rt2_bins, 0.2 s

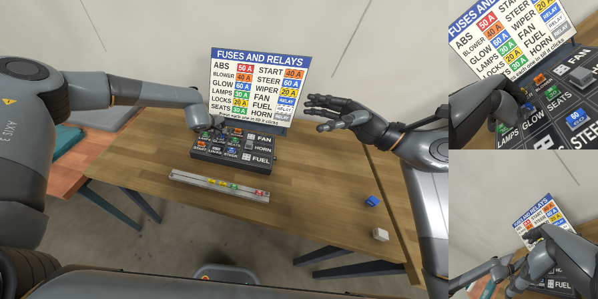R 469 -195 340, 8 99 -10, 100 -8 -5, 96, tips 17 -13 122, 29 106 123, 6 107 125, -18 107 121. L 645 66 77, 10 -9 -99, -96 24 -12, 2, tips 17 -36 122, 24 -55 124, 6 -54 124, -14 -43 56. Base. Camera 126 6 582, 65 5 -76, 8 -100 0

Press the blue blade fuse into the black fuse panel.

0 128 128 128 128 128 128 0 128 128 128 128 128 128 128 128 128 128 128 128 128 128 128 128 128 128 255 128 128 128 128 128 128 128 128 128 128 128 128 128 128 128
